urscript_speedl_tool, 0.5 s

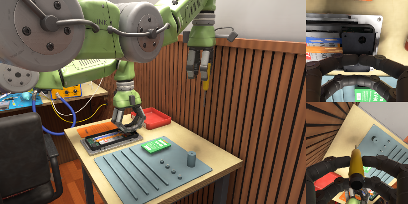R 134 157 630, 0 100 0, -38 0 -93, 11, tips 19 -14 130, 18 13 131, -18 6 130, -18 -6 130. L -84 364 719, 7 99 -10, 84 0 54, 0, tips 18 9 130, 18 -5 130, -18 -6 130, -18 6 130. Base. Camera 1218, 0 34 94, 100 0 0

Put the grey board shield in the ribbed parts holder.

speedl(in_tool([0.000, 0.000, 0.000, 0.00, 0.00, 0.00]), a=5) # right
rq_move(255) # right
set_thumb([0.000, 0.000, 0.000]) # right
set_index([0.000, 0.000, 0.000]) # right
set_middle([0.000, 0.000, 0.000]) # right
set_ring([0.000, 0.000, 0.000]) # right
speedl(in_tool([-0.080, -0.034, -0.006, -0.18, 0.03, -1.07]), a=5) # left
rq_move(255) # left
set_thumb([0.000, 0.000, 0.000]) # left
set_index([0.000, 0.000, 0.000]) # left
set_middle([0.000, 0.000, 0.000]) # left
set_ring([0.000, 0.000, 0.000]) # left
set_base([0.000, 0.000, 0.000])
